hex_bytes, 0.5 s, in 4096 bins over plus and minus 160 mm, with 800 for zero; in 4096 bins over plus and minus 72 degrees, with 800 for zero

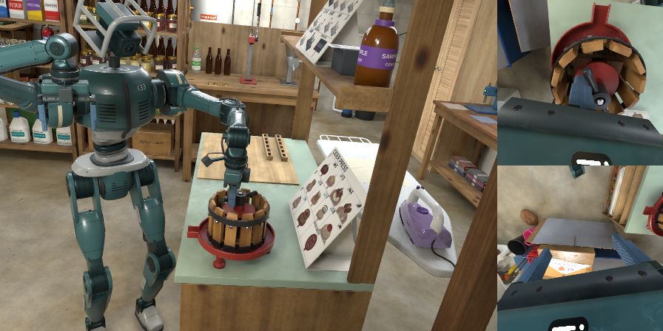R -450 389 1035, 0 100 0, 94 0 34, 110. L 5 599 1061, 0 100 -1, 10 1 99, 0. Base. Camera 798, 4 41 91, 100 -9 0

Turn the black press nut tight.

80080080080080080000087885C800800800800FFF800800800
